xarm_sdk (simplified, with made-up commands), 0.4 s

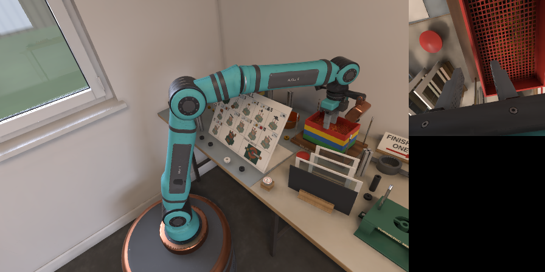R 728 -266 163, 0 0 -100, 100 8 0, 40. Base. Camera -32 -697 754, 33 73 -60, 85 -51 -15
arm.set_servo_cartesian([728.2, -266.2, 162.6, 179.9, 0.3, 94.7])
arm.set_gripper_position(311)
base.move(0.0, 0.0, 0.0)

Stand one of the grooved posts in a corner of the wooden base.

arm.set_servo_cartesian([724.5, -332.1, 207.6, 179.9, 0.2, 94.3])
base.move(-0.1, -0.2, 0.0)
